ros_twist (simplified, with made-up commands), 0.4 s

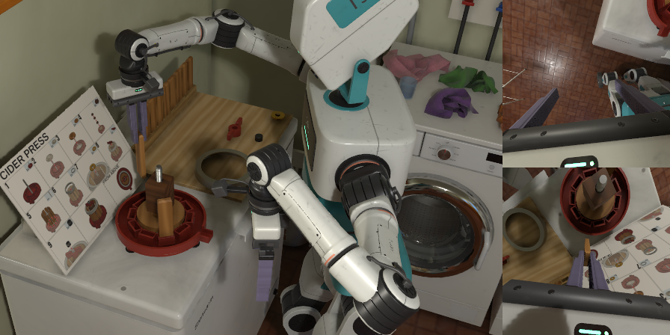R 550 -156 218, -1 0 -100, 89 46 -1, 11. L 270 339 259, 0 0 -100, 0 -100 0, 128. Base. Camera 377 1271 1243, -6 -78 -62, -100 5 5

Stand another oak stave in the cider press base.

right_twist: {linear: {x: 0.045, y: 0.192, z: 0.001}, angular: {x: 0.00, y: 0.01, z: 0.73}}
right_gripper: {position: 0.000}
left_twist: {linear: {x: 0.000, y: 0.000, z: 0.000}, angular: {x: 0.00, y: 0.00, z: 0.00}}
left_gripper: {position: 0.128}
cmd_vel: {linear: {x: 0.000, y: 0.000}, angular: {z: 0.000}}
